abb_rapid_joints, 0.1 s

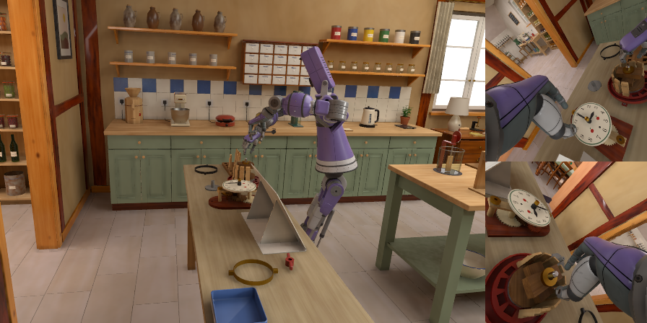R joints 93 20 -96 106 44 -60 41, 454 84 213, 22 -11 -97, 60 80 5, 23, tips 15 21 124, 15 73 125, 7 43 74, -10 40 66. L joints 46 106 -30 115 105 -54 1, 374 400 373, 0 0 -100, -96 26 0, 21, tips 15 -22 124, 15 -72 125, 6 -43 74, -10 -40 66. Torso joints 527. Base. Camera 167 2263 779, 14 -95 -27, -99 -16 5
T_ROB_R: MoveAbsJ [93.0,19.7,-96.1,105.9,44.3,-59.9,41.4], vmax, fine, tool0;
T_ROB_R: g_MoveTo 22.5;
T_ROB_R: Set_thumb [14.5,20.7,124.1];
T_ROB_R: Set_index [15.0,73.1,125.4];
T_ROB_R: Set_middle [6.7,43.4,74.0];
T_ROB_R: Set_ring [-9.8,40.3,65.7];
T_ROB_L: MoveAbsJ [46.5,106.3,-29.6,114.9,104.7,-54.1,1.0], vmax, fine, tool0;
T_ROB_L: g_MoveTo 21.2;
T_ROB_L: Set_thumb [14.6,-21.7,124.3];
T_ROB_L: Set_index [15.2,-72.3,125.4];
T_ROB_L: Set_middle [5.9,-43.4,73.6];
T_ROB_L: Set_ring [-9.8,-39.9,66.0];
Set_torso [526.6];
Set_base [0.0,0.0,0.0];

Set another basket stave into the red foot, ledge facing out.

T_ROB_R: MoveAbsJ [92.5,20.7,-94.9,106.9,42.2,-66.0,49.4], vmax, fine, tool0;
T_ROB_R: g_MoveTo 22.4;
T_ROB_R: Set_thumb [14.7,20.8,124.1];
T_ROB_R: Set_index [15.0,72.3,125.4];
T_ROB_R: Set_middle [6.6,43.5,74.2];
T_ROB_R: Set_ring [-9.8,40.3,65.8];
T_ROB_L: MoveAbsJ [46.6,106.4,-29.6,115.0,104.8,-54.1,1.0], vmax, fine, tool0;
T_ROB_L: g_MoveTo 21.5;
T_ROB_L: Set_thumb [14.7,-21.2,124.3];
T_ROB_L: Set_index [15.2,-72.1,125.4];
T_ROB_L: Set_middle [5.8,-43.7,74.0];
T_ROB_L: Set_ring [-9.8,-40.0,65.4];
